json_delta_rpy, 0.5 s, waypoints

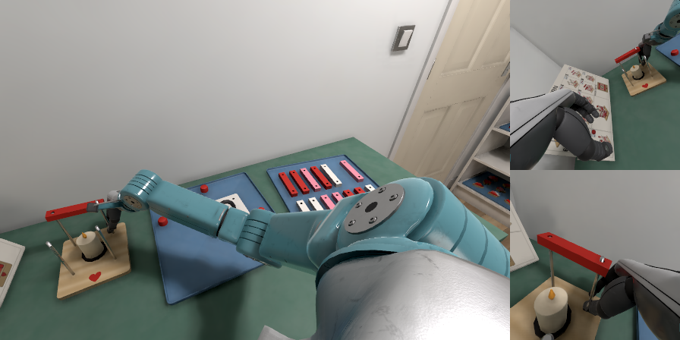R 675 -246 46, 25 42 -87, 87 -49 2, 2, tips 15 34 125, 16 59 126, 6 43 74. L 483 69 225, 0 0 -100, -99 16 0, 50, tips 15 -14 124, 21 -79 125, 4 -79 125. Base. Head -59 37. Camera 120 -74 559, 41 -68 -60, -86 -52 0

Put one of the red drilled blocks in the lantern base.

{"right": {"position": {"x": -2.7, "y": 0.1, "z": 76.2}, "rotation": {"roll": -3.3, "pitch": 3.1, "yaw": -2.2}, "grip": 0.16, "thumb": {"thumb_x": 0.0, "thumb_y": -8.6, "thumb_z": 0.0}, "index": {"index_x": -1.1, "index_y": 8.2, "index_z": 0.0}, "middle": {"middle_x": -0.1, "middle_y": 0.0, "middle_z": 0.1}}, "left": {"position": {"x": 0.0, "y": 0.0, "z": -0.1}, "thumb": {"thumb_x": 0.1, "thumb_y": 0.3, "thumb_z": 0.0}, "index": {"index_x": 0.0, "index_y": -0.2, "index_z": 0.0}, "middle": {"middle_x": 0.0, "middle_y": -0.1, "middle_z": 0.0}}, "head": {"pan": 0.2, "tilt": 0.0}}
